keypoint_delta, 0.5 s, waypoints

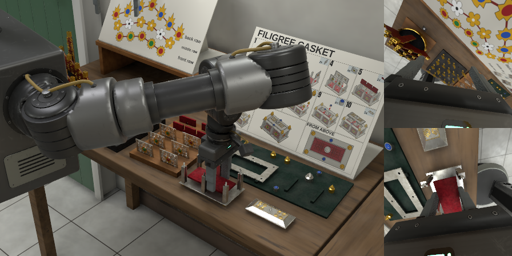R 68 752 984, 0 100 0, -61 0 -79, 49. L -221 501 1483, 0 100 0, 98 0 -20, 110. Base. Camera 788, 0 52 85, 100 -1 0

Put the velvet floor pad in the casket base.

R499512499496499494508501510 L500500501 B500500500
